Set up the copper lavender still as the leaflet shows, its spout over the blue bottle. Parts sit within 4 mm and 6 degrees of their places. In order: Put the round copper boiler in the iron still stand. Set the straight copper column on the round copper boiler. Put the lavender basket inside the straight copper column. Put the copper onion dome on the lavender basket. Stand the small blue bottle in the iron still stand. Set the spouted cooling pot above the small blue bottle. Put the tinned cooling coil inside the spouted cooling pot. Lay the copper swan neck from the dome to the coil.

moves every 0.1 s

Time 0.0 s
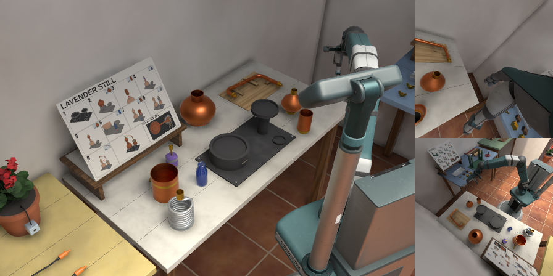C541 R629743636500600500519500598096t515488623i521606624m504606625e612682520

Rt500501500i500499500m500499500
R493501500500498499500t500512501i500488501m500488500
R482503500501494498500t500511501i500490501
R470505501501490497500t500507501m500490500
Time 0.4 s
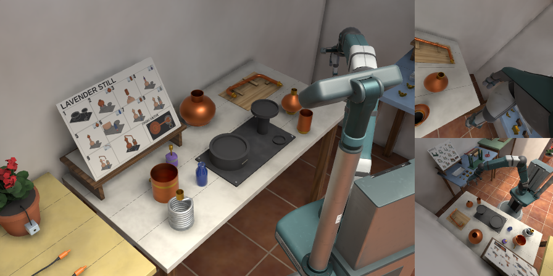C541 R624744636502600501513499599082t515498624i521595625m504596625e611682519

R462507501501487496500m500500499
R454508501502485495500t500507501i500495501m500499500
R448509501502483494500t500501500i500499500
R445509501503482494500t500508501i500495501m500496501
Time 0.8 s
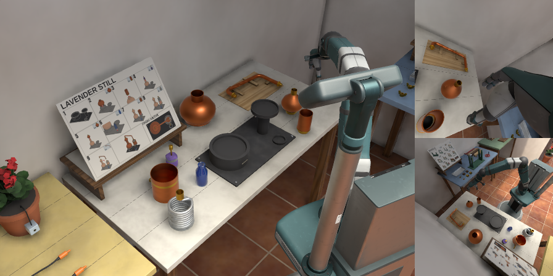C541 R605748637509599504490497599077t515502625i521593626m504594625e606681519

R444510501503482494500t501516500i500490500m500493500
R444509500503483494500t500498500i500501500m500499500
R443509500503483494500t500503500i500498500m500498500
R443510501504483494500t499490499i500506499m500503500
